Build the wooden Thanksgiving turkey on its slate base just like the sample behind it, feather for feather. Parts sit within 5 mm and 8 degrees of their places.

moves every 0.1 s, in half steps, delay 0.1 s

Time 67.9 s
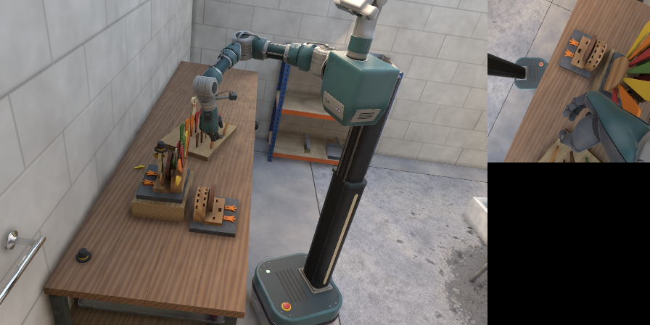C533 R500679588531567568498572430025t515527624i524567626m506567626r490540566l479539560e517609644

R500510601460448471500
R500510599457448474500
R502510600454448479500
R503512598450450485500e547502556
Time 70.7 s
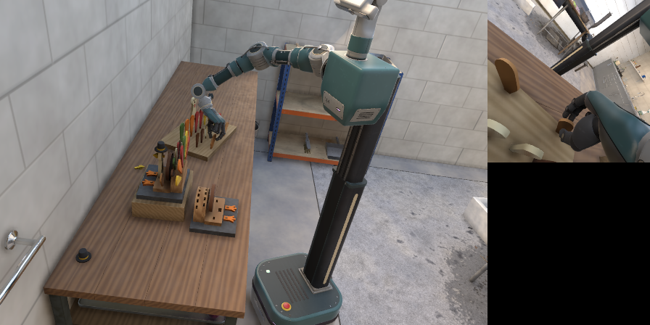C533 R494719643493596473593496464021t515529624i524565626m506565626r490540566l479539559e537625668

R502500499t500504500i500494500m500495500
Ri500494500m500494500
Rt500504500i500494499m500494499
Rt500504500i500494499m500494499
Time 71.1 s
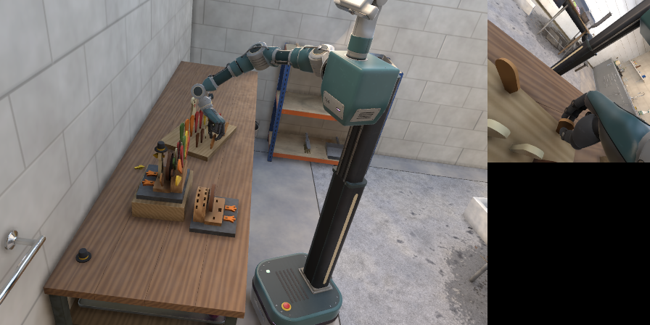C533 R494720643493596474593496464012t515532624i524559626m506560626r490540566l479539559e537625668

Rt500504500i500494500m500495500
Rt500504500m500496500
Rt500499500i499500500m500496500
Rt500504499i499497499m500499499
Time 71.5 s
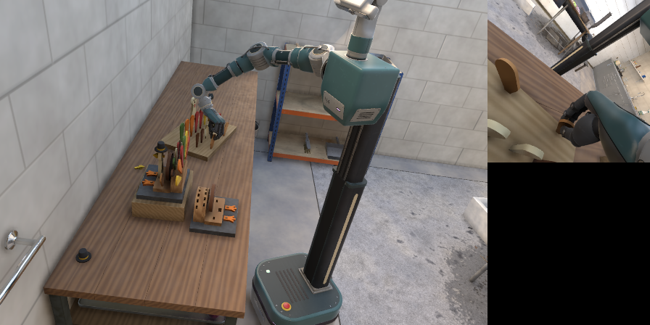C533 R494720643493596474593496464004t515535625i524554626m506554625r490540566l479539559e537625668

Rt501512496i499494497m500497497r500500498l500500498
Rt502519493i498491496m500494496r501500497
Rt502518493m499493496l501500497
Ri498491497m499492497r500500497
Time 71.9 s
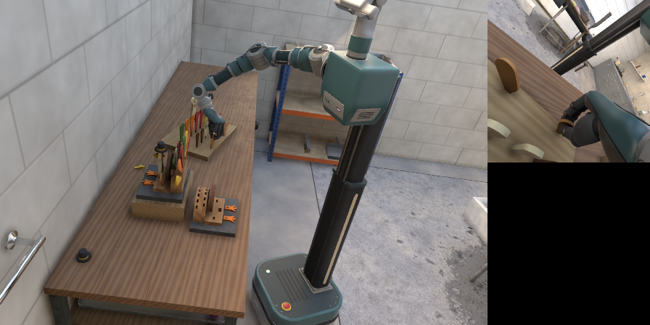C533 R494720643493596474593496464001t515537624i523553625m507554624r490540564l479539558e537625668

Rr500500497l501501498
Ri498490496r500500497l500500498
Rr500500497l500500498
hold
Rr500501497l500501498
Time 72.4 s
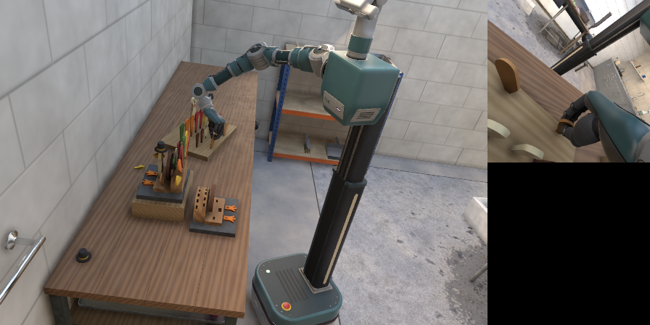C533 R494720643493596474593496464001t515537624i524553625m506553625r490540560l479540554e537625668

R502486499
R502464501
R502432501500502500500i498492497r499501499l500501498
R505404497500506500500
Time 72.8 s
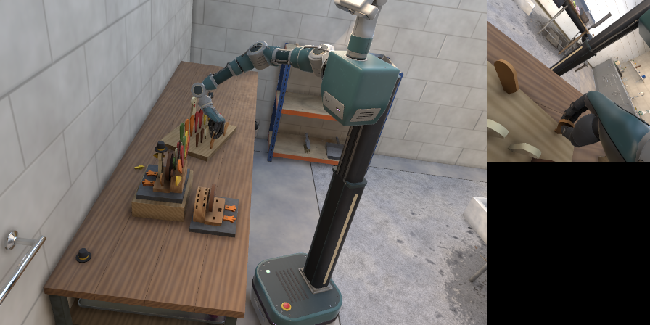C533 R494717643493596474593496464001t515537624i524553625m506553625r491541558l479541552e538624669

R508390477498514499500
R511392451499524498500i498491496r500501499
R515404423497536497500
R515418405495542497500
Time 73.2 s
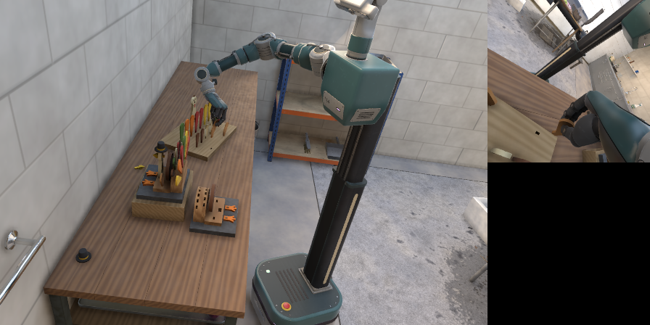C533 R495697639492596474589496456001t515537624i524553625m506553625r490542557l478541551e545615677

R520432396492548498500
R522442388492554498500
R521450383494560498500
R520456381492564500500
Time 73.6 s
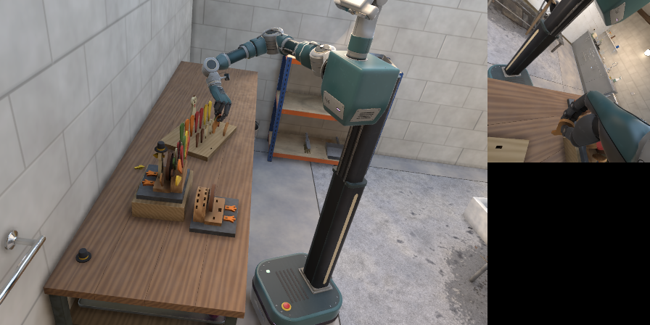C533 R498683619485596475571493430001t515537624i524553625m506553625r490542556l478541551e552610682

R520464381491564502500
R520472387493564502500
R518478395493560502500
R515484413493550504500
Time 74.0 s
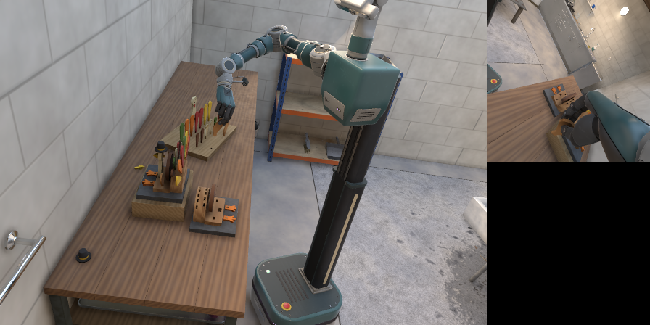C533 R502676597476595481534490407001t515537624i524553625m506553625r490542556l478541551e555608684

R513488429493540504500
R512492439495534503500e478502490
R512492441496534501500e471504484
R513492437497534503500
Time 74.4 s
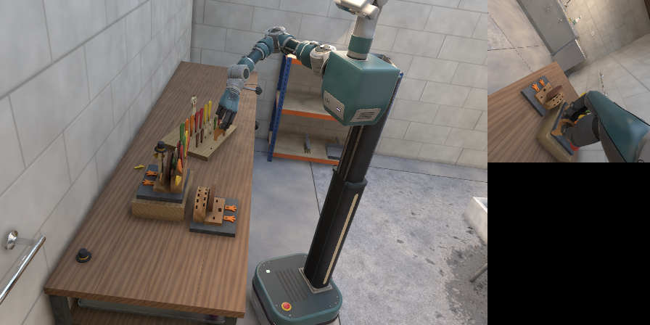C533 R504673583469594486505487401001t515537624i524553625m506553625r490542556l478541551e552609682

R513496435497536503500
R511496435497538503500
R509494436495540503500
R511496422497548505500
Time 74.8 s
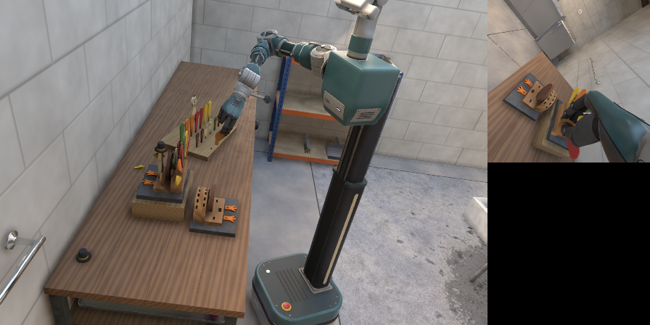C533 R505672571465593493481486403001t515537624i524553625m506553625r490542556l478541551e543614676

R513500400496558507500
R513502383495566509500e396598333
R512506379497568510500t502516494m499492495r500501500e411596302
R514512379499568510500e439588282
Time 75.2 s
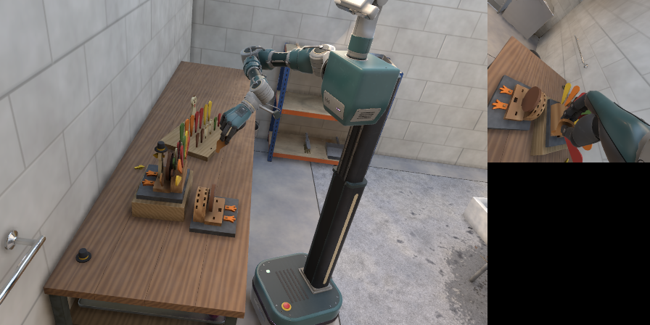C533 R507672553461592504448482417001t515537624i524553625m506553625r490542556l478541551e526629653

R516520378500568508500e472580275
R515526384500562506500e500562293
R512528404502550507500e518542335
R508530425505540505500e526528374
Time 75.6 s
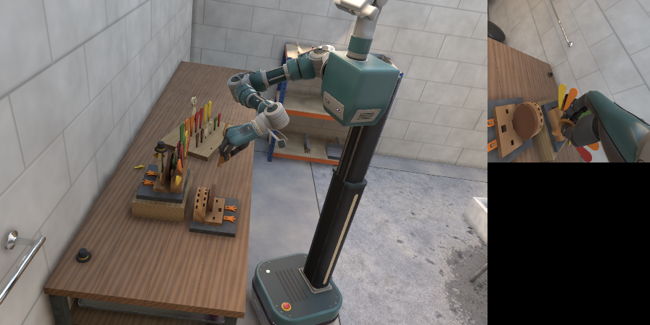C533 R509676530462590521417477449001t515537624i524553625m505553624r490543556l478541551e519645610

R508532434503534503500e504472385
R503544426501538504500e499442371
R494560414502544507500e523456359
R491586417503546505500e562510372
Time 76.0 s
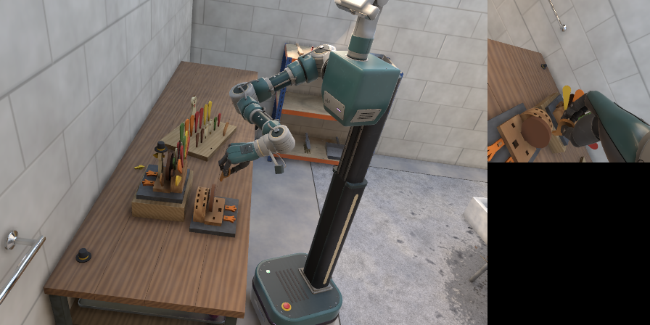C533 R510682516467589532407475472001t515537624i524553625m505553624r490543556l478541551e521642585

R489602433501542502500e580536395
R486602467501532502500
R483588493501522502500e561544458
R483566508499512502500e542540484
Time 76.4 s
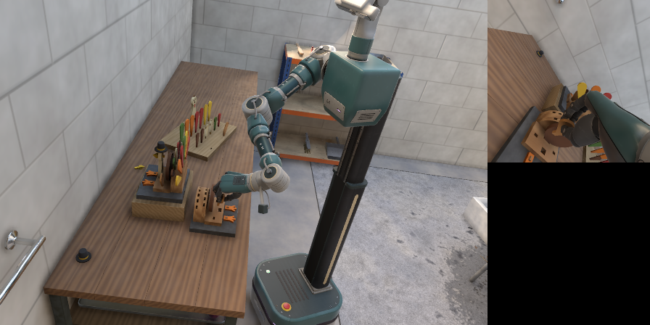C533 R508701502475587543404473500001t515537624i524553625m505553624r490543556l478541551e535646563

R489546510
R494524507
R499510504
hold
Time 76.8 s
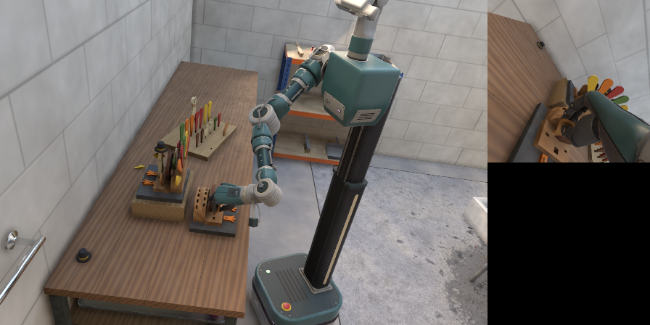C533 R505711503477587544404472505001t515537624i524553625m505553624r490543556l478541551e541652561

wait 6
R501500502
hold
hold
hold
R506508502498500506500
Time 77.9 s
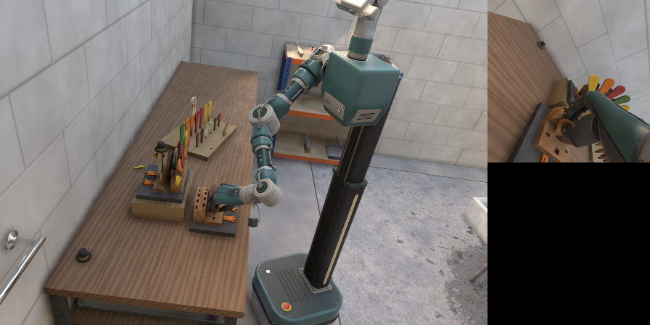C533 R505711504477587544404472505001t515537624i524553625m505553624r490543556l478541551e541652561

R510516501499500510500
R511518499500500508500e524520496
R504512499e519518499
R502508501
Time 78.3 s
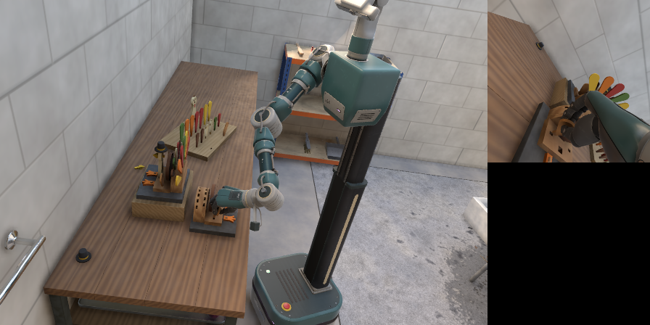C533 R506714504473586543405468505001t515537624i524553625m505553624r490543556l478541551e543654561

R502506501
R506502500t501516494i497490496
R511502499
R505500497498500491500
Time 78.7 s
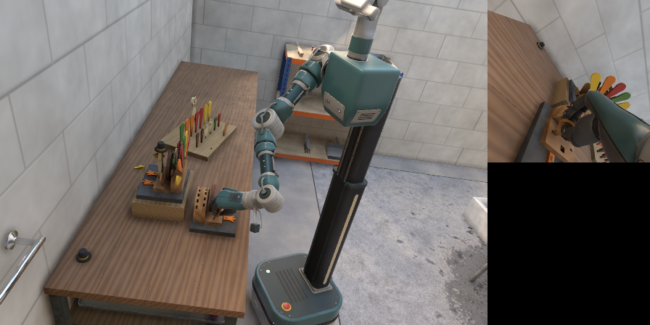C533 R507715503473586543405468505001t515537624i524553625m505553624r490543556l478541551e545655561

R497500495496498482500
R488496499491498479500
R486494507482498481500m501493497e463492536
R485492517476498481500e452494555
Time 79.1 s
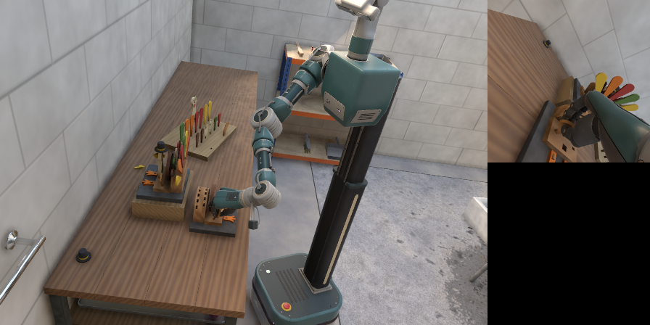C533 R506716503482590540402478505001t515537624i523552625m505553624r490543556l478541551e543655562

R486492521474498481500
R486494523478498482500
R487496519483498485500
R493498511490500491500
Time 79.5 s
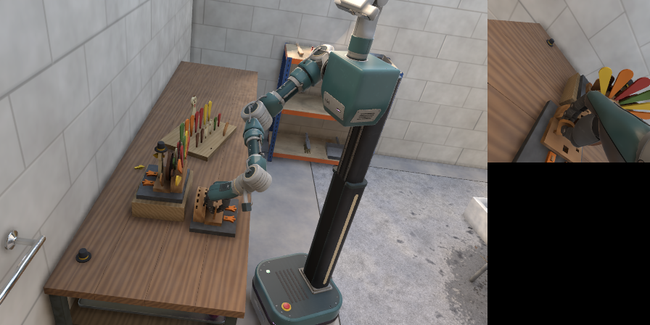C533 R503714506493597525401492506001t515537624i523552625m507553625r490543556l478541551e534655574

hold
R502500499
hold
hold
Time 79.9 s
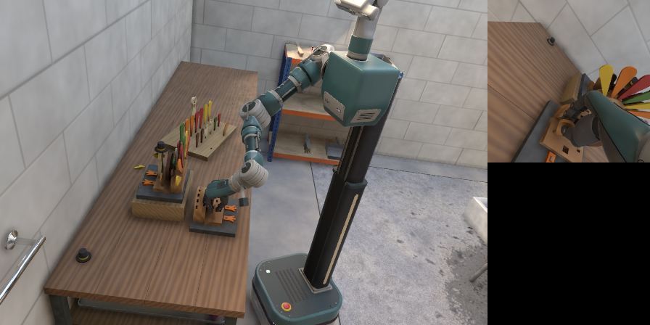C533 R502715507496598522400495506001t515537624i523552625m507553625r490543556l478541551e533655577

hold
R502506501
R502512501
R502516501
R502512501t502513496i498493497m499494497
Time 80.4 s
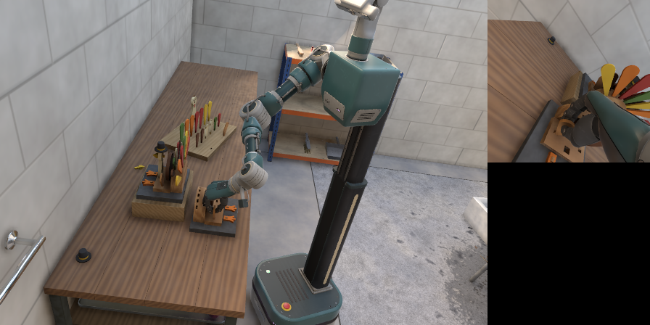C533 R502716507496598522400495507001t515537624i523552625m507553625r490543556l478541551e533656577

Rt501504499i499498499m499498499
R502502501t500499500i500501500m500501500
Rt500499500i500501500m500502500
Rt500498500i500502500m501502500
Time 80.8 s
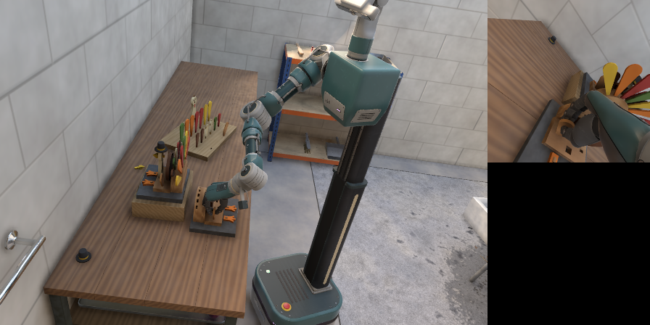C533 R502717507496598522400495506004t515535624i523554625m507554625r490543556l478541551e534656577

Rt500498500i500502500m500502500
Rt500495500i500507500m500507500r500499501l500499501
Rt500493500i500510500m500509500r500500503l501497503
Rt500496500m499508500r500499504l500498505
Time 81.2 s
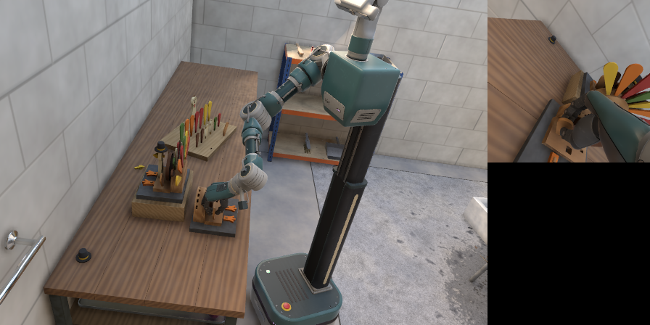C533 R502718507496598522400495506012t515532624i523558625m507559625r490542557l478541551e534656577

Rr500499503
Rr500497504l500500502
Rr500498504l500501503
Rr500498503
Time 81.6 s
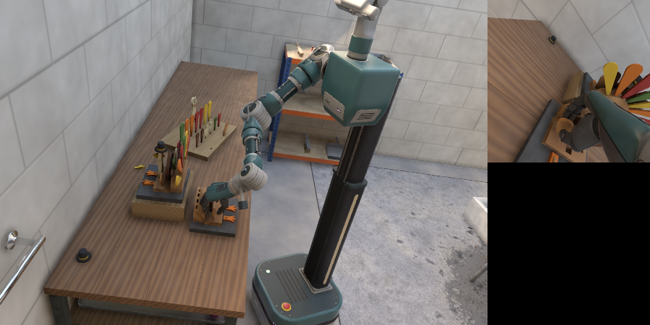C533 R502718507496598522400495506022t515529624i523565625m506565625r490540562l478539556e534656577

Rr500500502l500500503
Rr500500502
Rl501500501
R503488497t500498500i500502500m500502500r500501501l501500501e492490498
R504466493e481474493
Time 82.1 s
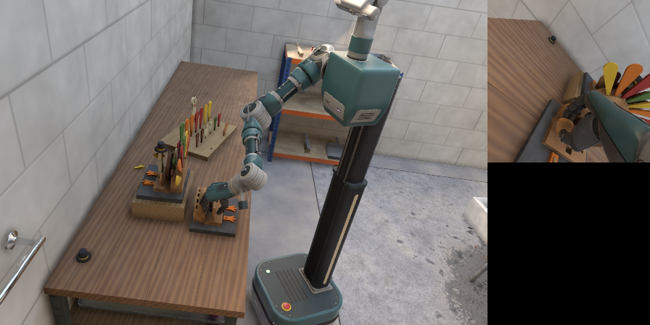C533 R502717507496598522400495506022t515529624i523565625m506566625r490539566l478539559e534656577

R504438499e470464502
R507416514498502499500e465464522
R509414544496502499500
R511426575496504499500
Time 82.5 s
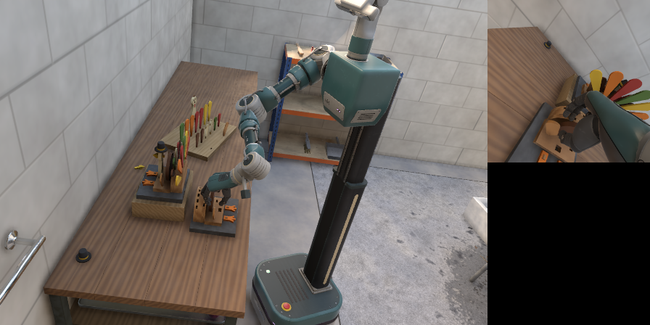C533 R503705508496598521400495507025t515527624i523567625m506567625r490540566l479539560e529651578

R510446600496504501500
R509460612494504500500e474496611
R509470614494504500500e481494615
R509474614494506498500e491494618
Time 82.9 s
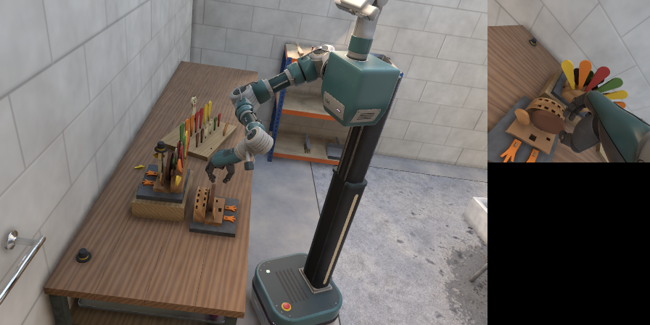C533 R504694527496599516401494509025t515527624i523567625m506567625r490540566l479539560e522649597

R510480615494506498500e501494618
R508482616492506500500e508488622
R510486617492506500500e516484626
R508486616492506500500e526478627
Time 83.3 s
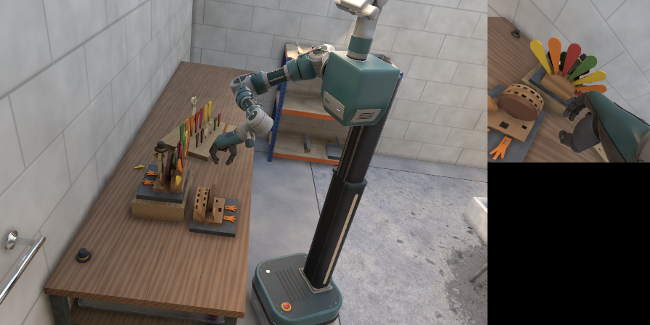C533 R505690550496599511401495513025t515527624i523567625m506567625r490540566l479539560e522647621

R509488614492506500500e534470627
R509490614491508502500e544462628
R510494615491508502500e554452629
R510494617491506502500e567442628
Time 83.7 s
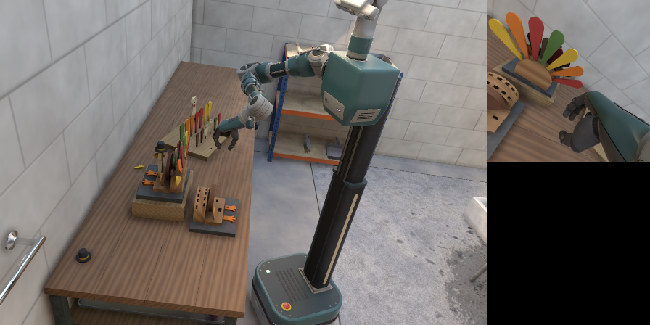C533 R507688574496600504402495518025t515527624i523567625m506567625r490540566l479539560e528642647

R508494616489506501500e580432625
R509496614489508501500
R509498614489508501500
R509498614491506502500
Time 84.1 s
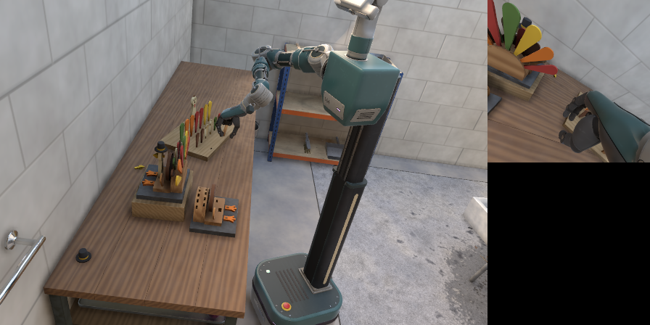C533 R508687597495600497403496524025t515527624i523567625m506567625r490540566l479539560e542629671

R508498616491506502500
R509500614489508501500
R506504616489508501500
R506506616491506502500
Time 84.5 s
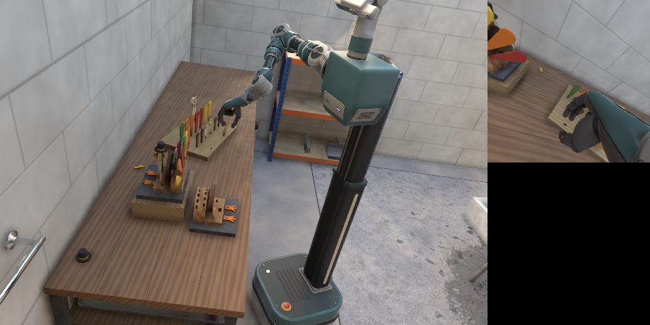C533 R509688620494599490404497529025t515527624i523567625m506567625r490540566l479539560e560607686

R508506616491506504500
R509508614491506504500e567424506
R507510614491506502500
R505512613491506502500
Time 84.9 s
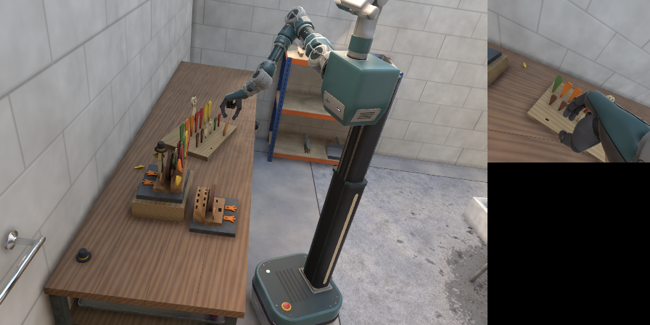C533 R509689643491598484406497533025t515527624i523567625m506567625r490540566l479539560e575588689

R505518613493506502500
R505524613493504502500
R504532609493504502500
R501540604495504503500
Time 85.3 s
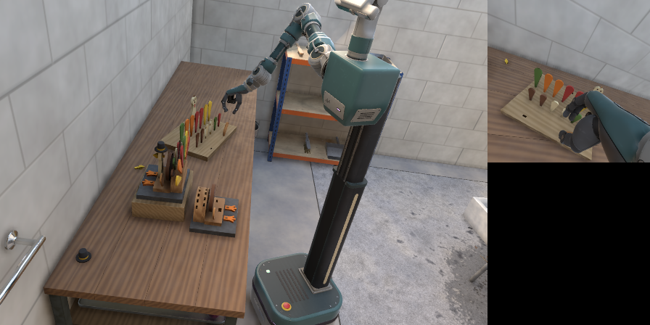C533 R509693666489597479407497536025t515527624i523567625m506567625r490540566l479539560e584583690

R498552582496504501500
R496560553498502501500
R494558523
R495544503
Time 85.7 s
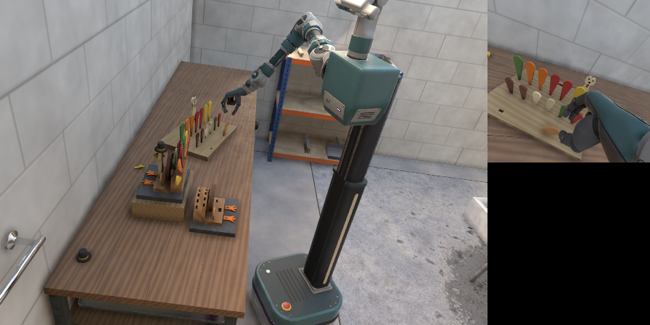C533 R509704681487596476408497538025t515527624i523567625m506567625r490540566l479539560e588593692

R497524495
R499510496500502500500
hold
R501498498
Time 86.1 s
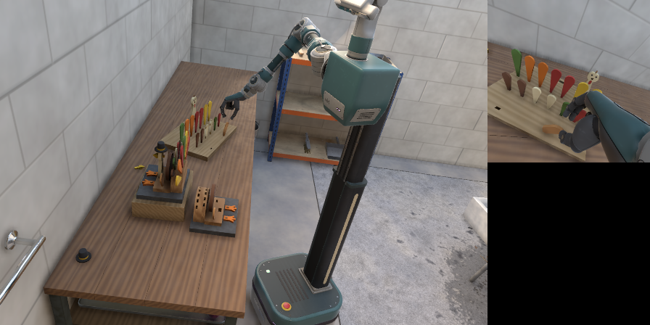C533 R508709681487596476408497539025t515527624i523567625m506567625r490540566l479539560e587599693

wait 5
R499498496
R500496494
hold
hold
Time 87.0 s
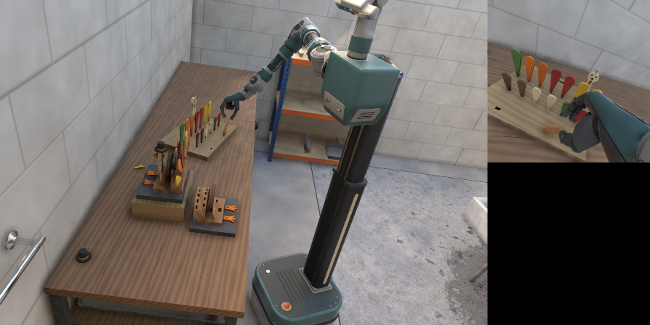C533 R508709681487596476408497539025t515527624i523567625m506567625r490540566l479539560e586599693

hold
R500526494
R497552487t500502500i500498500m500498500
R494558484502498501500t500503500i500499500m500499500
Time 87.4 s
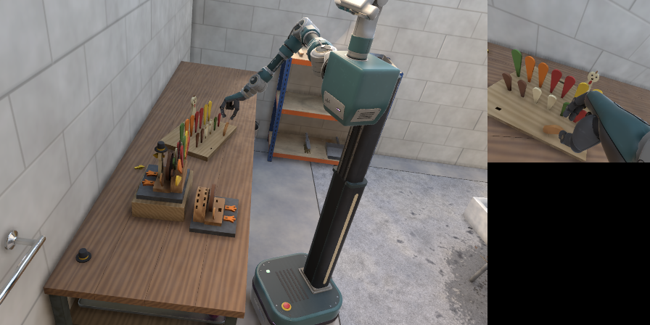C533 R508710681487596476408497539026t515527624i523567625m506567625r490540566l479539560e586600693

R495542488t501509498i500496499m500497499r500500498l500500498
R498522493t500501500i500499500m500499500r499500500l500499500
Rt500506498i500497499m500497499r500500499l500500499
Rt499496501i500501501m500500501r500500501l500500501
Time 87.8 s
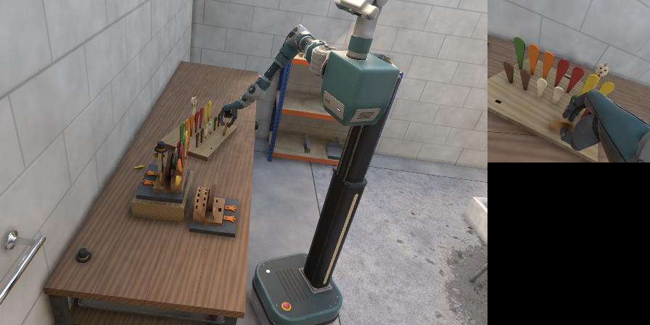C533 R506720678487596476408497538017t516532623i523564625m506565624r490540565l479539559e582607692

Rt500501500i500499500
Rt500497502i500500501m500500501r500500501
Rt500502501i500495500m500495500
Rt500503501
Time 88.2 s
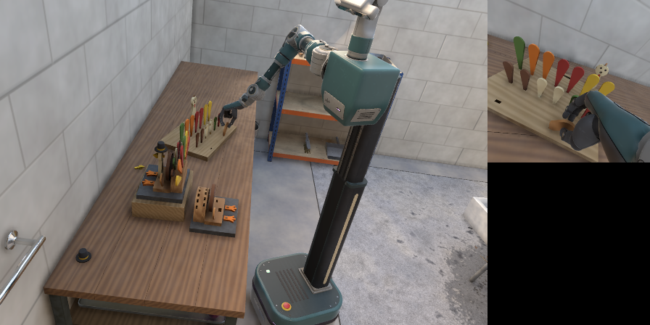C533 R507720678487596477408497538018t515531624i523563626m506564625r490540566l478539560e581607692

Rt500506500i500494500m500495500
Rt500506500i500495500m500495500
Rt500506500i500495500m500495500
Rt500505500i500494500m500495500
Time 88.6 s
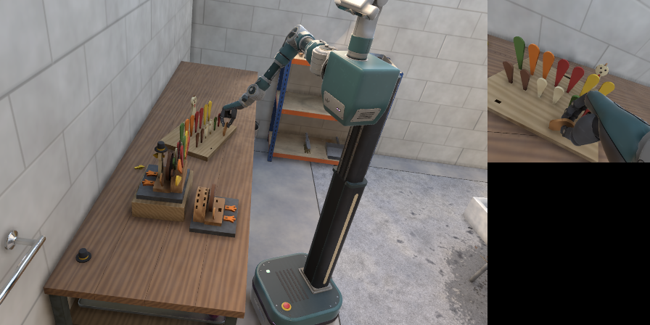C533 R507720678487596477408497538005t515537625i524557626m506557625r490540566l478539560e581607692

Rt500501500i500499500m500495500
Rt500508498i499497499m500498499
Rt501516494i499494497m499496497r500500498l500500498
R501498496t502522491i498491496m499493495r500500497l501500497
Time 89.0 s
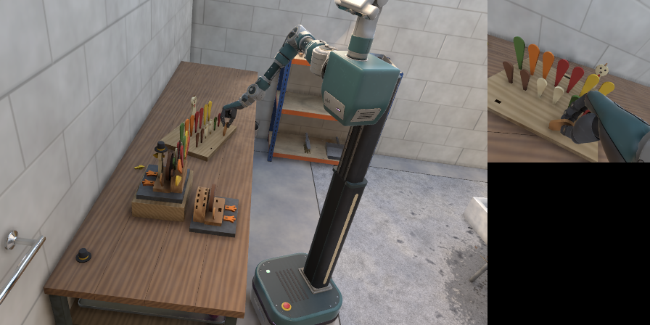C533 R507720679487596477408497538002t515538625i524555626m506555626r490540566l478539560e581607692

Ri498490496
Rm500491496r500500497l501501497
Rr500500497
Rt502519493l500500498
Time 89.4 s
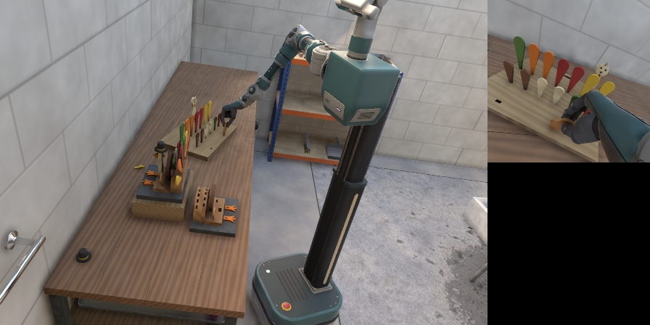C533 R507720678487596477408497538001t515540624i524555626m506555625r490540562l479540556e581607692

Rr500500497l500500498
hold
R501486498r500501497l500501498
R501464498
R502434494
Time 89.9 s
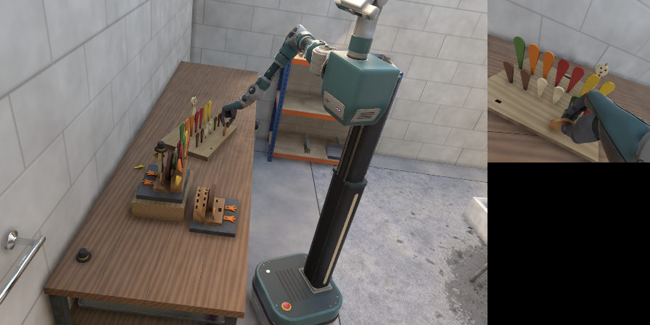C533 R507719678487596477408497538001t515539625i524555626m507555625r490540558l479540553e582607692

R502412486r499501499l500501498
R502412461499498502500
R501434426499496504500
R501458397498494506500m499491495r500501499
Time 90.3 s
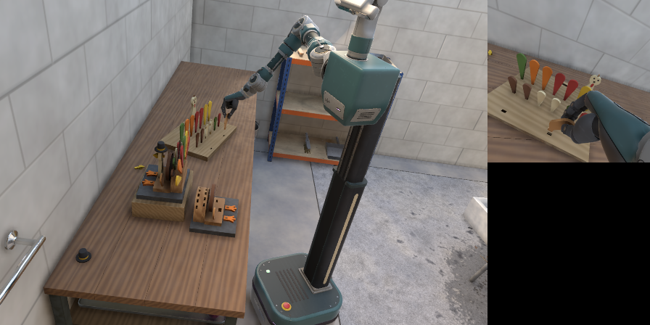C533 R507705676487596477408496538001t515539625i524555626m507555625r490541557l478541551e586595692

R502476385498492508500
R503484383498492508500
R505488383498492508500
R505490383497492510500
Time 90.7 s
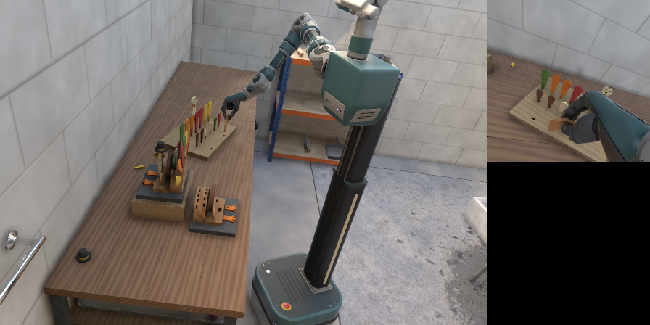C533 R508698654484596475406493534001t515539625i524555626m507555625r490542556l478542551e584594692

R505494383497490510500
R505498383495490509500
R505498383495490509500
R505500383495490509500
